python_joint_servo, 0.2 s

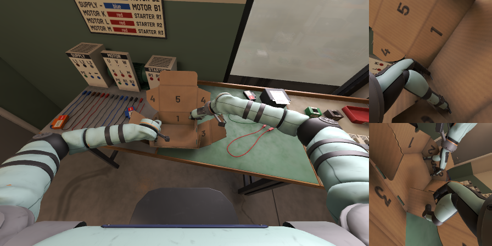R joints 59 44 -66 92 93 -45 -35, 507 -56 913, 35 6 -94, -2 100 6, 0, tips 15 29 90, 16 43 91, 6 38 54. L joints 50 46 -71 110 46 -92 101, 456 146 862, 3 14 -99, -100 9 -2, 54, tips 12 10 103, 10 -77 106, 5 -37 63. Torso joints 310. Base. Head 0 50. Camera 96 2 1431, 59 0 -80, 0 -100 0
right.servo_j([1.028, 0.775, -1.156, 1.600, 1.619, -0.779, -0.613])
right.gripper.move(0.000)
right.move_thumb(0.015, 0.029, 0.090)
right.move_index(0.016, 0.043, 0.091)
right.move_middle(0.006, 0.038, 0.054)
left.servo_j([0.871, 0.797, -1.238, 1.927, 0.808, -1.603, 1.760])
left.gripper.move(0.054)
left.move_thumb(0.012, 0.010, 0.103)
left.move_index(0.010, -0.077, 0.106)
left.move_middle(0.005, -0.037, 0.063)
torso.move(0.310)
base.move(0.000, 0.000, 0.000)
head.move(0.001, 0.874)

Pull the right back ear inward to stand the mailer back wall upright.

right.servo_j([1.019, 0.777, -1.161, 1.623, 1.598, -0.771, -0.593])
right.move_thumb(0.017, 0.045, 0.081)
right.move_index(0.019, 0.031, 0.082)
right.move_middle(0.006, 0.038, 0.053)
left.servo_j([0.874, 0.786, -1.248, 1.900, 0.816, -1.559, 1.725])
left.gripper.move(0.056)
left.move_thumb(0.013, 0.011, 0.103)
left.move_index(0.019, -0.080, 0.106)
